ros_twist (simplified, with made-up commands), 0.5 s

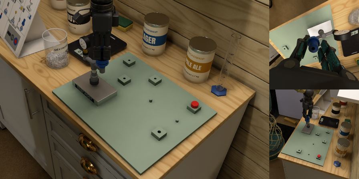R 736 -321 217, -1 0 -100, 71 71 0, 39. Camera 123 -903 827, 60 43 -68, 63 -77 6

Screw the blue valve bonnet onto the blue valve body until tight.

twist: {linear: {x: 0.000, y: -0.001, z: 0.001}, angular: {x: 0.01, y: -0.01, z: 2.19}}
gripper: {position: 0.039}
